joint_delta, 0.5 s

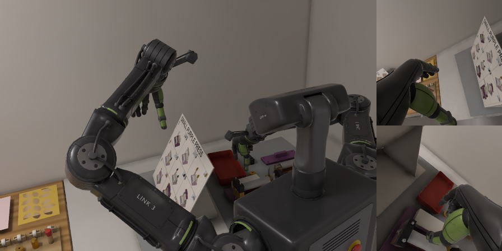R joints 103 56 -101 119 -121 78 -98, 495 -232 164, 1 1 -100, 97 -25 1, 40, tips 15 9 125, 15 84 125, 7 44 74, -10 40 66, -22 39 60. L joints 134 32 -86 90 96 -98 59, 456 118 469, 0 0 -100, -100 0 0, 96, tips 15 12 123, 21 -106 124, 4 -106 125, -13 -107 122, -28 -104 102. Torso joints 438. Base. Camera -400 550 912, 75 -48 -45, -57 -82 -8

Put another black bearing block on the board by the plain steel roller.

R481455500569478552603499t500500500i500499500m500500500r500500500l500500500 B500500500
